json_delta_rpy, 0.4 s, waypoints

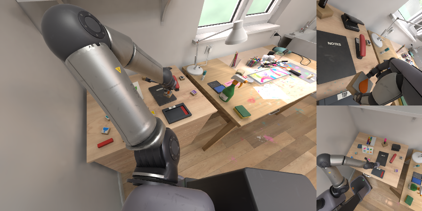R 51 -529 969, 1 0 -100, -42 -91 0, 23, tips 13 14 105, 13 61 105, 5 38 53, -9 37 46. Base. Head -83 52. Camera 58 -77 1409, 7 -61 -79, -99 -12 0

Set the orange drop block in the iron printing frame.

{"arm": {"position": {"x": -35.3, "y": 64.1, "z": -74.5}, "rotation": {"roll": 0.2, "pitch": 0.4, "yaw": -31.4}, "grip": 0.09, "thumb": {"thumb_x": 0.6, "thumb_y": 17.7, "thumb_z": -3.3}, "index": {"index_x": 1.8, "index_y": -16.9, "index_z": -4.1}, "middle": {"middle_x": 0.0, "middle_y": -0.5, "middle_z": 0.3}, "ring": {"ring_x": 0.0, "ring_y": -0.5, "ring_z": 0.4}}, "base": {"forward": 0.1, "left": 0.1, "turn_left": 0.0}}
